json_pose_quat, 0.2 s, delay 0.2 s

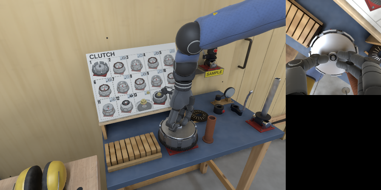R 853 -87 89, 2 3 -100, 43 -90 -2, 20, tips 0 -24 159, 15 20 161, -15 19 160. Base. Camera 438 233 535, 80 -33 -50, -41 -91 -6
{"arm": {"position": [0.853, -0.087, 0.089], "rotation": [0.012, -0.976, -0.218, -0.012], "gripper": 0.020, "thumb": [0.000, -0.024, 0.159], "index": [0.015, 0.020, 0.161], "middle": [-0.015, 0.019, 0.160]}, "base": [0.000, 0.000, 0.000]}

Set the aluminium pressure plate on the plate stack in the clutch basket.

{"arm": {"position": [0.853, -0.087, 0.088], "rotation": [0.012, -0.976, -0.218, -0.013], "gripper": 0.024, "thumb": [0.000, -0.026, 0.159], "index": [0.015, 0.022, 0.161], "middle": [-0.015, 0.021, 0.160]}}
